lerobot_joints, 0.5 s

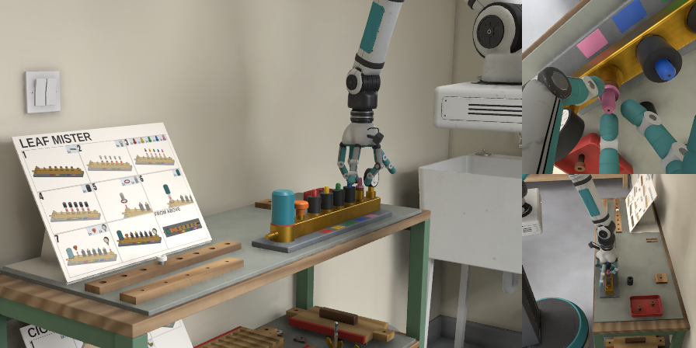R joints 31 41 117 0 22 -20, 446 -234 116, 0 0 -100, 98 -19 0, 25, tips 0 -20 146, 113 -37 129, 11 16 147, -12 17 146, -113 -37 129. Torso joints 859. Camera -163 1670 441, 42 -89 -16, -90 -43 1
{"j1.pos": 31.3, "j2.pos": 40.9, "j3.pos": 116.8, "j4.pos": 0.1, "j5.pos": 22.2, "j6.pos": -20.4, "grip.pos": 16, "thumb_x.pos": 0.0, "thumb_y.pos": -20.4, "thumb_z.pos": 146.4, "index_x.pos": 112.6, "index_y.pos": -36.9, "index_z.pos": 129.2, "middle_x.pos": 11.2, "middle_y.pos": 15.9, "middle_z.pos": 146.5, "ring_x.pos": -12.4, "ring_y.pos": 17.5, "ring_z.pos": 146.5, "little_x.pos": -112.7, "little_y.pos": -36.6, "little_z.pos": 129.4, "t1.pos": 859.2}

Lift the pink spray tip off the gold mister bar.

{"j1.pos": 31.2, "j2.pos": 40.9, "j3.pos": 116.8, "j4.pos": 0.1, "j5.pos": 22.2, "j6.pos": -20.4, "grip.pos": 5, "thumb_x.pos": 0.0, "thumb_y.pos": -11.7, "thumb_z.pos": 146.4, "index_x.pos": 112.5, "index_y.pos": -36.9, "index_z.pos": 129.3, "middle_x.pos": 6.1, "middle_y.pos": 8.3, "middle_z.pos": 146.8, "ring_x.pos": -7.1, "ring_y.pos": 10.3, "ring_z.pos": 146.6, "little_x.pos": -112.1, "little_y.pos": -36.3, "little_z.pos": 130.2, "t1.pos": 859.2}
